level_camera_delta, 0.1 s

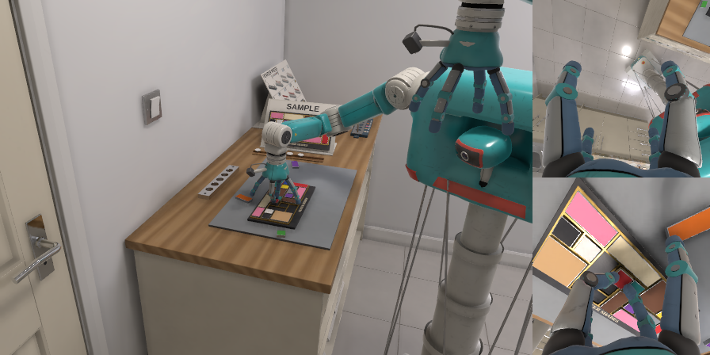R 40 651 1220, 0 100 0, 31 0 95, 13, tips 0 -13 122, 78 0 121, 0 13 123, -76 0 122. L 298 194 639, 0 100 0, -69 0 73, 126, tips 0 73 123, 73 0 123, 0 -73 123, -73 0 123. Base. Camera 695, 1 43 90, 100 -2 0

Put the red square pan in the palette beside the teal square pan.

R501504500500501500488t500507497i500500500m500489495r500500500 L500500500 B500500500
